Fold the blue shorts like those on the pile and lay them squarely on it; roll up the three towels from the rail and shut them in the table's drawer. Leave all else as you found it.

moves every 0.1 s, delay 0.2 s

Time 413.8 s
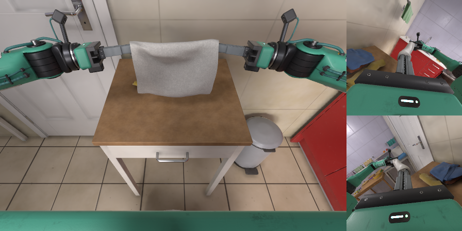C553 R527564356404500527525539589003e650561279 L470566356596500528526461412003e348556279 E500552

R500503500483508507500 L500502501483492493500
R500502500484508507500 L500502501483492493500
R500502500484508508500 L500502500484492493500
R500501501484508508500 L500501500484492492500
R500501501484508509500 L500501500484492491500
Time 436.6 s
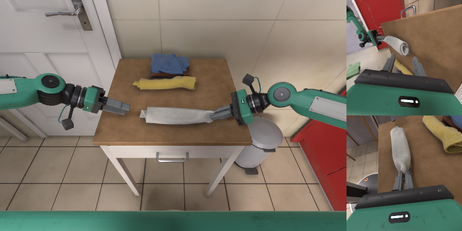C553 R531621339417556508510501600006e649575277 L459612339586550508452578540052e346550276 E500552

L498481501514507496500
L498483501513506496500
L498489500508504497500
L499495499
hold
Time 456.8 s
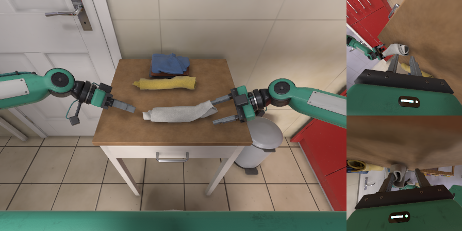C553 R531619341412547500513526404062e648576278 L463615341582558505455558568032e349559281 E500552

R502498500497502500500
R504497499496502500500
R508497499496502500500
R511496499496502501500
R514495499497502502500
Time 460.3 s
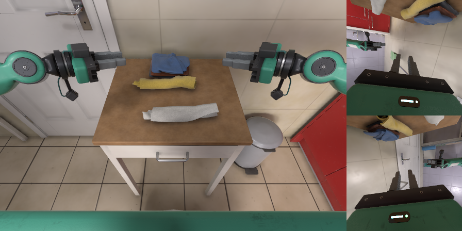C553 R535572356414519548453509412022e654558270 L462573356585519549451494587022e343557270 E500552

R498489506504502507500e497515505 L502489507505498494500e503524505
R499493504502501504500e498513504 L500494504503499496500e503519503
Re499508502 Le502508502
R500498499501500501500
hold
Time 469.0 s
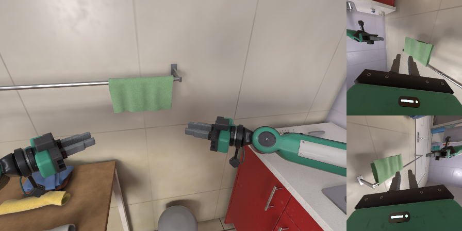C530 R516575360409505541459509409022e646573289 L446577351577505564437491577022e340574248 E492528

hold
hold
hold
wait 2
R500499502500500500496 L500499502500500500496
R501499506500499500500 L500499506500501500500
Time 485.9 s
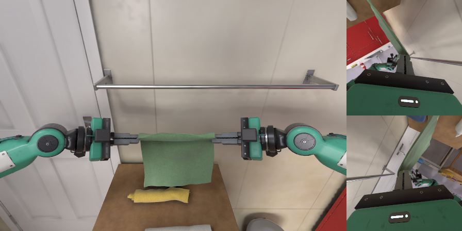C529 R528580354413530539488565425003e649578276 L471581354587529540487435575003e350578278 E500528

R500499497513510494500 L500498496513491506500
R500499499513508494500 L500499498513493506500
R500499499513507494500 L500500499513493506500
R500499499514506494500 L500499499514494506500
R500499498515505495500 L500499498515495505500
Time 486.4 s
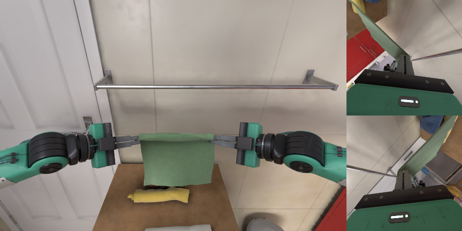C529 R528580354425527560485582445003e650577275 L472581354575526560485418555003e349578277 E500528

R500499497517504496500 L500498497517495504500e505528499
R500499497518504496500e495531497 L500499497518496503500e507537497
R500499497519504496500e493539496 L499499497519496503500e508542494
R500499497519503496500e491541494 L499499497519497504500e510542493
R500499497519502495500e492536492 L499499497519498505500e509537492
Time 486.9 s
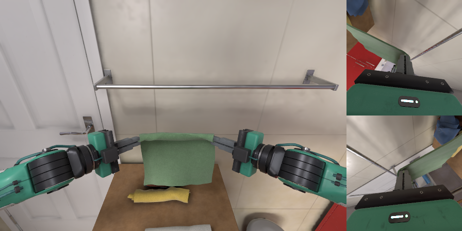C529 R528580353431514571488594470003e649586274 L472581353569514571488406530003e351589276 E500528

R501499497518500493500 L500499497518500506500e507528491
R500499496517499492500 L500499496518501507500
R500499495517499492500 L500499495518501508500
R500499495518498492500 L500499495518501508500
R500500495518498492500 L500499495518502508500
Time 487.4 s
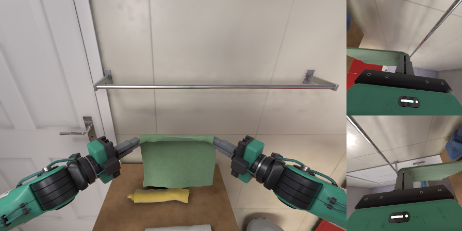C529 R528580352432497573500600505003e646601269 L471581352568496573500400495003e354606271 E500528

R500499495518498491500 L500499495518502508500
R500499495517498491500 L499499495517502509500
R500499496517498491500 L499500495517502509500
R500499496516497491500 L500499496516502509500
R500499496515497490500 L500499496515502510500
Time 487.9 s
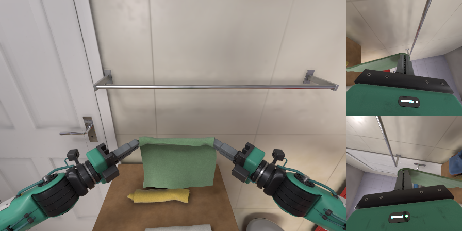C529 R528580350428486568513593533003e646605266 L471581350572486568514407467003e354609267 E500528

R500499496514498489500 L500499496514502510500
R500499496514498489500 L500499496514502510500
R500499497513497490500 L500499497514503510500
R500500497513496490500 L500499497514504511500
R500499497514496490500 L499500497514504511500
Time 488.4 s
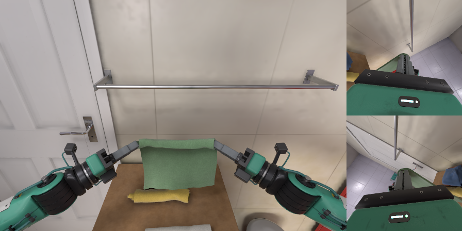C529 R528580348422482560528576559003e647604264 L472581348578482560528424441003e352607266 E500528

R501499497514496490500 L499499497514504510500
R500499497514495490500 L500499497514505509500
R500499497514494490500 L500499497514506509500
R500499497514493491500 L500500497514506509500
R500499497514493491500 L500499497514506509500
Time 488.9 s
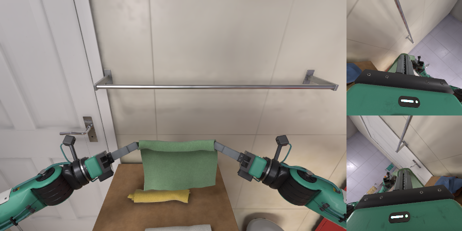C529 R528580347414484548534553578003e648602264 L471581347586484548534448422003e350603266 E500528

R500499497514493492500 L500499497514507509500e502499505
R500499497514492492500e496504506 L499499497514508508500
R500499498514491491500 L500499498514509508500
R500499499514491491500 L500499498515509508500
R500499498514491492500 L500499498515509508500
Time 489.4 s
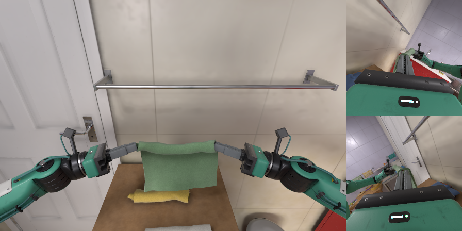C529 R528580347407487534529528591003e648602265 L471581347593487534529472409003e351602267 E500528

R500499497515489492500e492506512 L500499498515510508500
R501499498514489492500 L500499498514510508500
R501499499509493495500 L499499499509507505500
hold
hold
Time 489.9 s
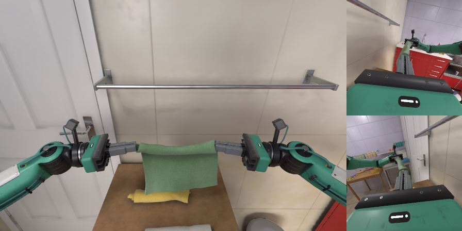C529 R528580346401494514514501599003e645603270 L471581346599494515515499401003e353602272 E500528

hold
hold
hold
hold
hold
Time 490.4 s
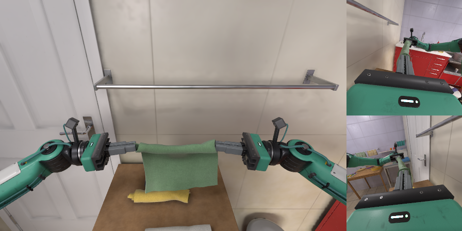C529 R528580346401495514514500599003e644603271 L471581346599494514514500401003e353601273 E500528

hold
hold
hold
hold
hold
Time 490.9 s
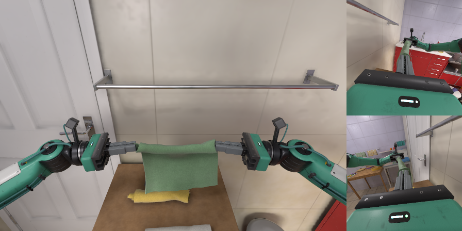C529 R528580346401495514514500599003e644603271 L471581346599494514514500401003e353602273 E500528

hold
hold
hold
hold
R500499499503500499500 L500499499508500502500
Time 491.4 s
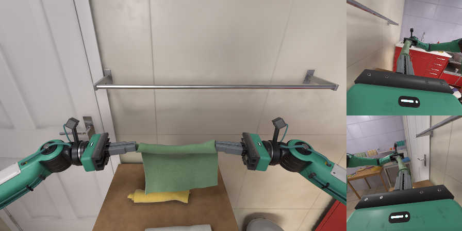C529 R528580346401495514514500599003e644603271 L471581346599494514514500401003e353602273 E500528

R500500499505499499500 L500500499516501503500
R500500500505499498500 L500500499519501503500
R500500500505499498500 L500500500519501503500
R500499500506499498500 L500500500519500503500
R500500499506499499500 L500500499520500503500
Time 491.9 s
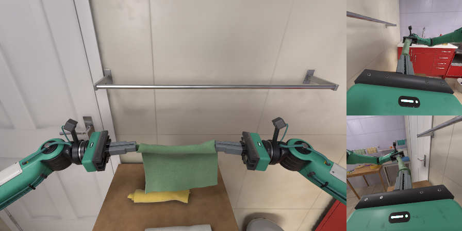C529 R528580346401496512513494599003e644603272 L471581346599496512513521403003e354603274 E500528

R500500499506499499500 L500500499520501503500
R500500499506499498500 L500499499519501503500
R500500500506499498500 L500500500519501503500
R500500499506499498500 L500500499520501502500
R500500499506500499500 L500500499520501502500
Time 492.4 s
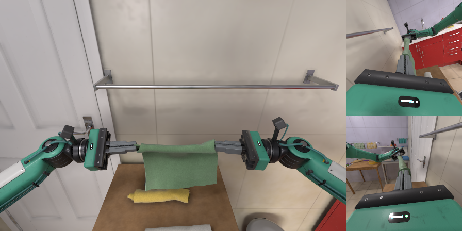C529 R528580347401498510511484598003e643604273 L471582347600498510509554416003e357607275 E500528

R501500499507500499500 L500500499519500502500
R501500499507499498500 L500500500519500502500
R500500499507499498500 L500501499519501502500
R500500500507499499500 L499500499520501502500
R500501499507500499500 L499500500520500502500
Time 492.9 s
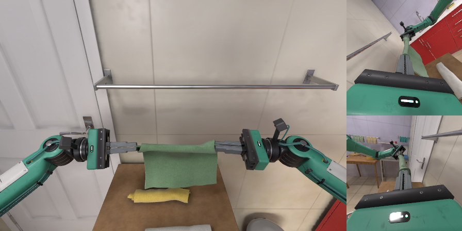C529 R528581347400499509509471595003e642605274 L472582347600499507505582443003e360611276 E500528

R500501499507500499500 L500500499520500502500
R500500499507500499500 L500500499519500502500
R500500499507500499500 L500500499519500501500
R500500499507500499500 L500501499519500501500
R500500499507499499500 L500501499520500502500
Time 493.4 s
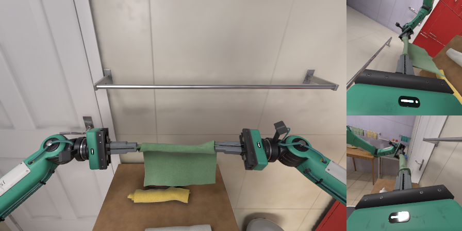C529 R528582347400500509508459591003e641607274 L471583347600500507502597475003e362615276 E500528

R500500499507499498500 L500500499520500502500
R500501499508500498500 L500500499520500501500
R500501499508500499500 L499500499519500501500
R500501499508500499500 L499500499520500502500
R501500499508500499500 L500501499520500502500
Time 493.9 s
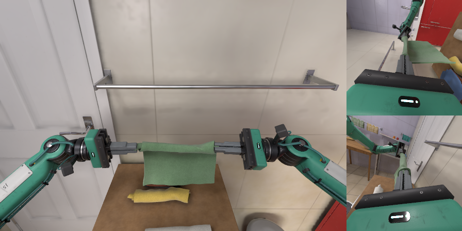C529 R528582347400501508506448585003e641608274 L471584347600501507498599510003e365619276 E500528

R501500499508500499500 L500501499520500501500
R500501499508499499500 L500501499519500501500
R500501499508499499500 L500500499519500502500
R500501499508500499500 L499501499520501502500
R500501498508500499500 L499501498520501501500
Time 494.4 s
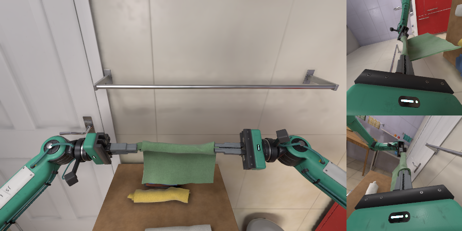C529 R528583347400502507505436577003e640610274 L472585347600502507495590544003e368623276 E500528

R500501498508500499500 L500501499519500501500
R500500499508500499500 L500500499519500501500
R500500499509499499500 L500500499520501502500
R500501499509499499500 L499501499520501502500
R500502499509500499500 L500501499520500501500
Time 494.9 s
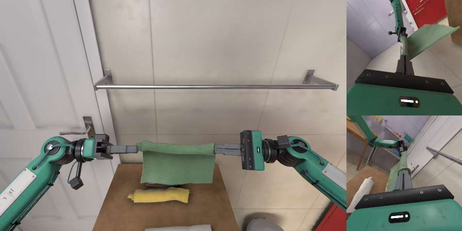C529 R528584347400502507503425566003e639611274 L471585347600503507493568573003e371627276 E500528

R500501499508500499500 L500501499520500501500
R500500499509500499500 L500501499520500501500
R500501499509500498500 L499501499520501501500
R500502499509499499500 L499501499520501502500
R500501499509499499500 L499501499520501502500e510508501
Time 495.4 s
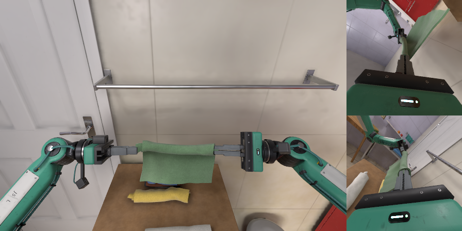C529 R528585348400503507502417555003e638613274 L472586347600503507492541591003e374630275 E500528

R500501499509500499500e495508501 L500501499519500501500
R500501499510500499500 L500501499519500501500
R500501499510500499500 L500501499520501501500
R500501499510500499500 L500501499520501501500
R500502499509499499500 L499502499520501501500
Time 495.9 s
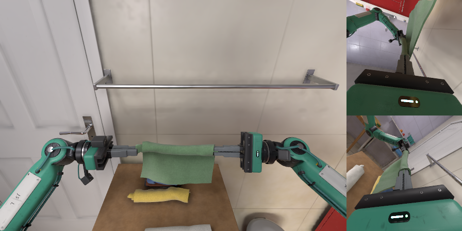C529 R528586348400503507500409541003e636616274 L471587347600503507492507599003e378634275 E500528

R500502498509499499500 L499501498520501502500
R500501499510500499500 L500501499520500501500
R500501499510500499500 L500501499520500501500
R500501499510500499500 L500502499519501501500
L499500499512501501500
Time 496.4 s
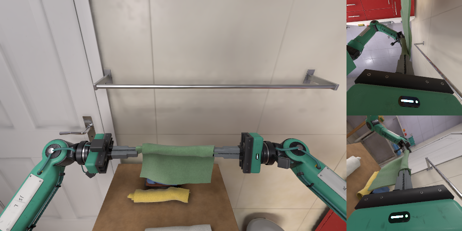C529 R528587348400504507498403523003e635618273 L471588348600503507494468594003e382638275 E500528

hold
L499499498501500500500
hold
hold
R500499499501500500500 L500499499
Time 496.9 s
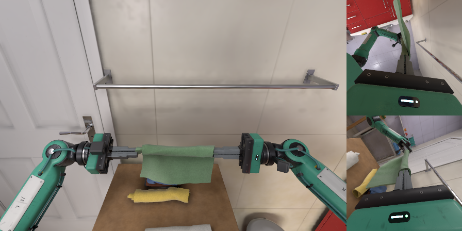C529 R528587348400504507497402518003e634619273 L471589347600504507495458590003e383638275 E500528

hold
hold
R500501498 L499501499
R500506498e498508501 L499506499e502507500
R500513499e498516501 L500513499e502514501
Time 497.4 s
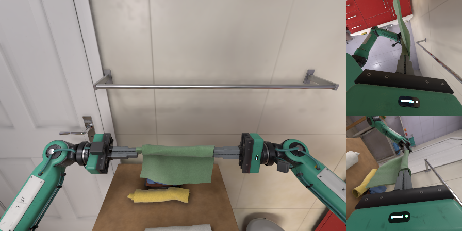C529 R528587348400504507497402518003e634619273 L471589347600504507495458590003e383638275 E500528

R500520499e498522501 L500520499e501520501
R500525499e498524500 L499525499e501523499
R500525499e499523500 L499525499e501524499
R500523499e499523501 L500523498e501523500
R500521499e499522502 L500521499e501522501
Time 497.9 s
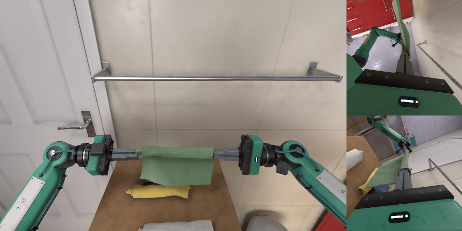C529 R528589347400504507498402518003e634620272 L471591347600503507495458591003e384639274 E500528

R500520499e499522502 L499520499e501521501
R500520499e499522501 L499520499e501521501
R500520499e499522501 L500520499e501521501
R500520499e499522501 L500520499e501521501
R500520499e499521501 L500520499e501521501
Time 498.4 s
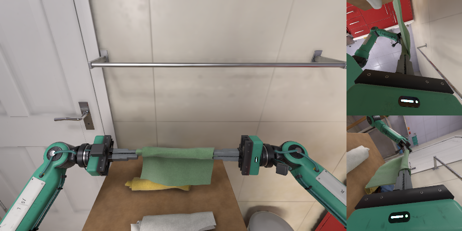C529 R528589348400504507498402518003e634619272 L471591348600504507495458591003e384638274 E500528

R500519499e499521502 L499519499e501521501
R500514499e500519503 L499514499e500519504
R500507499e500512504 L499507499e500512504
L500501498
R500499498
